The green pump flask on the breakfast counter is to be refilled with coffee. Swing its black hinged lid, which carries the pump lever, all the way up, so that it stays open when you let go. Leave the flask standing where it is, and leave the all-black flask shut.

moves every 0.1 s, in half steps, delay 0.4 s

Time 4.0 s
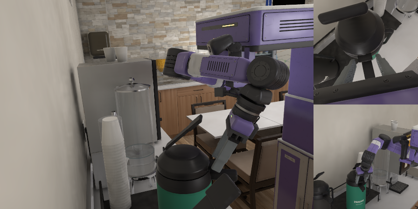C516 R534588396457590511524500597053e517524461

R501498502500500500481
hold
hold
hold
R502496504500500500492
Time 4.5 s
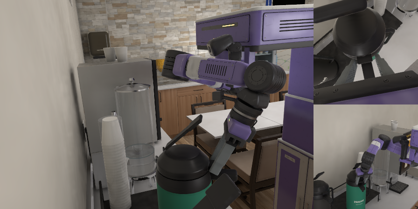C516 R533589396457590511524500597040e517525461

hold
hold
R499492503498500496500
R499484503498500492500
R499474503495500487500
R497464504496500484500
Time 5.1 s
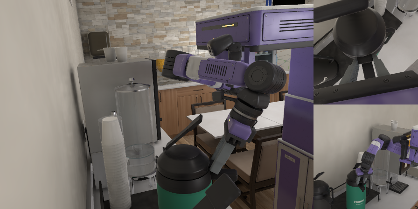C516 R533589396457590511524500597040e517525461

R494452505497500490500
R488440506498502496500
R480434508497502499500
R472430510498502496500
R464430512498502496500
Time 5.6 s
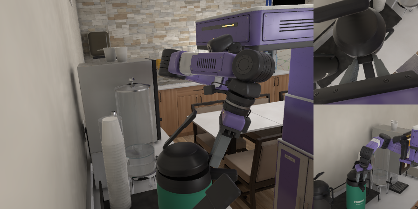C516 R532582396468595508523500597040e514523465

R458434515498502496500
R452438516499502498500
R447444519499502498500
R440450520499502498500
R437456522499502498500
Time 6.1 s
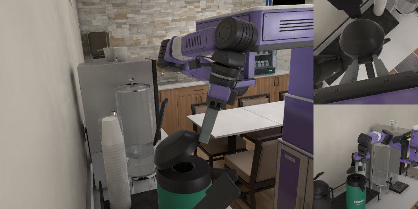C516 R524564398473596506523500597040e513515472

R433464523499502498500
R431470523499502498500
R429478523499500498500
R428486522498500496500
R426494523500500496500
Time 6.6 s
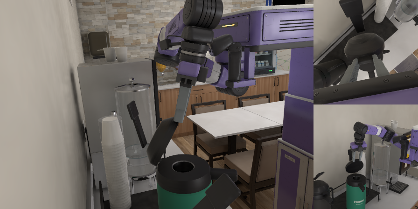C516 R508552402478597505524500597040e510511479

R428502522501500497500
R440506520500500500500
R458506515500500500500
R472506512
R480504510
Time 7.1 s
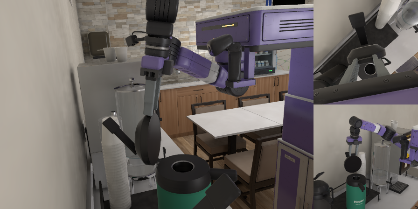C516 R488549407483598504525500597040e507512484

R489502508
R496500505500498500500
hold
hold
R504496503501498502520
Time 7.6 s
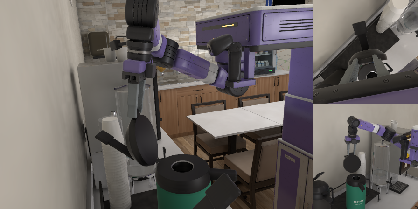C516 R480551409484599504525500597040e505514485

hold
hold
hold
hold
hold
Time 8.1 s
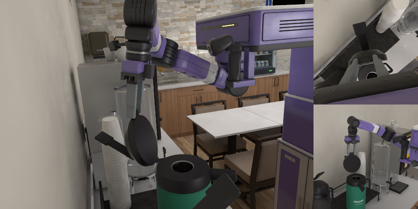C516 R480551409484599504525500597041e505514485

R503496501500500500520
R512490498
R527482495499500503516
R545472492
R562466488502500504515
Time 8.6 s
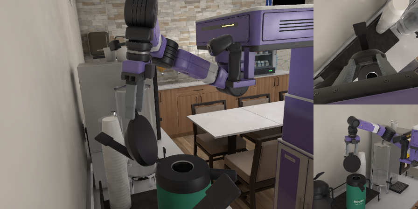C516 R480551409483599504525500597079e505514485

R570464486502500504500
R571468485502500504500
R563474487502500504500
R555480489
R541486492
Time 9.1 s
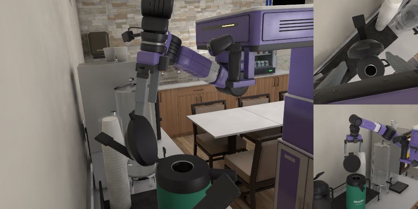C516 R493544406481598505524500597110e510509482

R529490496499500503500
R515494499
R505496502
hold
hold
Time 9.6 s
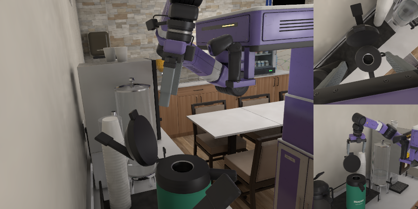C516 R507540402478597505524500597110e514506478

hold
hold
hold
hold
hold
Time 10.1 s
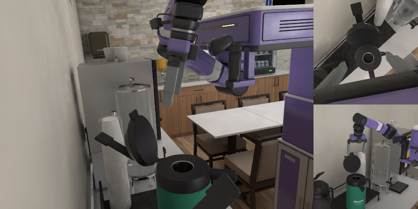C516 R507540402478597505524500597110e515506478

hold
hold
hold
hold
hold
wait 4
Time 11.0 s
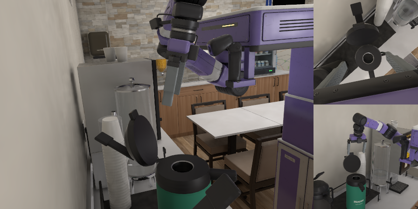C516 R507540402478597505524500597110e515506478

hold
hold
hold
hold
hold
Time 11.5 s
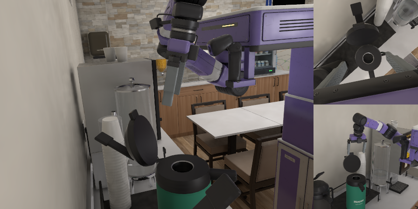C516 R507540402478597505524500597110e515506478

done
